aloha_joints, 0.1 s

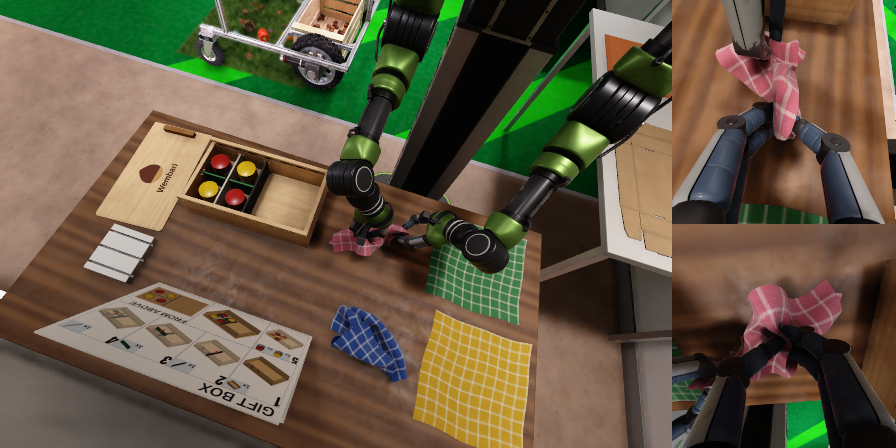R joints 2 -1 79 40 -82 80, 439 -162 74, 0 0 -100, 0 -100 0, 0, tips 0 -7 146, 12 5 147, -12 5 148. L joints -20 12 51 47 -94 -1, 402 -72 70, 5 -66 -75, -100 -7 0, 0, tips 0 5 146, 12 -6 148, -12 -5 147. Torso joints 843. Base. Camera 777 -179 813, -41 -8 -91, -34 94 7
[-0.354, 0.213, 0.892, 0.817, -1.648, -0.020, 0.00, 0.000, 0.005, 0.146, 0.012, -0.006, 0.148, -0.012, -0.005, 0.147, 0.030, -0.019, 1.372, 0.705, -1.423, 1.404, 0.00, 0.000, -0.007, 0.146, 0.012, 0.005, 0.147, -0.012, 0.005, 0.148, 0.843, 0.000, 0.000, 0.000]

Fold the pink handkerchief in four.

[-0.347, 0.177, 0.921, 0.790, -1.645, -0.014, 0.00, 0.000, -0.008, 0.140, 0.012, 0.005, 0.142, -0.012, 0.005, 0.143, 0.000, -0.040, 1.360, 0.712, -1.377, 1.404, 0.00, 0.000, 0.011, 0.138, 0.012, -0.008, 0.141, -0.012, -0.009, 0.141, 0.843, 0.000, 0.000, 0.000]
